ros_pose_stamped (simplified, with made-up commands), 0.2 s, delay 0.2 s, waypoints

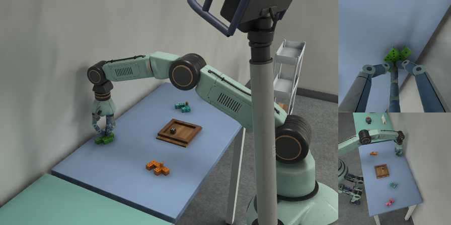R 607 233 840, 0 0 -100, 99 14 0, 7, tips 0 -11 146, 11 6 147, -11 5 147. Base. Camera -441 904 1608, 63 -61 -49, -70 -72 0
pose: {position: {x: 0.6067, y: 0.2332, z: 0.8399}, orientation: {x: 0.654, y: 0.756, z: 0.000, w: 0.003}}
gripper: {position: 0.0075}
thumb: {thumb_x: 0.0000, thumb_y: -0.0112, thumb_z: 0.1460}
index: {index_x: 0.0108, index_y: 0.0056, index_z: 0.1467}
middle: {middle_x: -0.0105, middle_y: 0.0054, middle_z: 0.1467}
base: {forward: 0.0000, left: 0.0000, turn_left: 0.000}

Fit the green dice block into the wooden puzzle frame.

pose: {position: {x: 0.6069, y: 0.2332, z: 0.8623}, orientation: {x: 0.654, y: 0.756, z: 0.002, w: 0.004}}
gripper: {position: 0.0000}
thumb: {thumb_x: 0.0000, thumb_y: -0.0022, thumb_z: 0.1412}
index: {index_x: -0.0039, index_y: -0.0020, index_z: 0.1383}
middle: {middle_x: 0.0043, middle_y: -0.0021, middle_z: 0.1383}
base: {forward: -0.0002, left: 0.0006, turn_left: 0.000}
